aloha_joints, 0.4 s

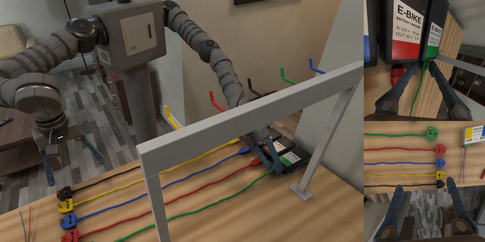R joints 51 75 -41 96 127 -128 74, 465 -528 180, 0 0 -100, -21 -98 0, 124. L joints 74 -7 -103 26 64 -41 148, 838 -1 27, 72 -6 -69, 67 -18 72, 26. Camera 994 -590 659, -59 54 -60, 70 71 -5
[1.285, -0.122, -1.790, 0.458, 1.120, -0.710, 2.581, 0.21, 0.890, 1.311, -0.709, 1.677, 2.222, -2.230, 1.287, 1.00]

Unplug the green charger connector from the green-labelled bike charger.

[1.280, -0.121, -1.774, 0.453, 1.110, -0.709, 2.574, 0.00, 0.893, 1.303, -0.711, 1.670, 2.221, -2.235, 1.286, 1.00]
